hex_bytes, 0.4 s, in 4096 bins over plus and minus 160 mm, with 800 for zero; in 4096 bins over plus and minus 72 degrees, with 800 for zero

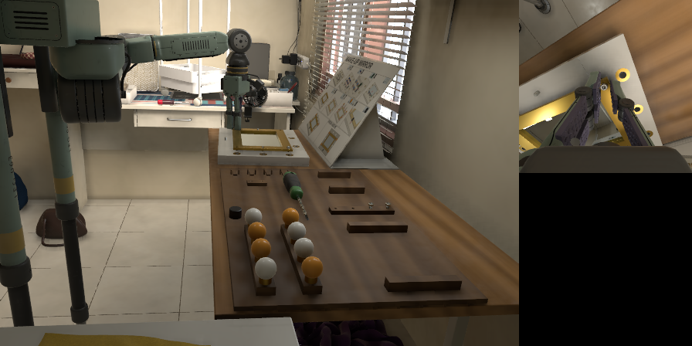R -58 312 1342, 0 100 0, 37 0 93, 13. Base. Camera 366, 2 33 94, 100 -5 0

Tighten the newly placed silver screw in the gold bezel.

8157F080C7FC8032B5E39800800800
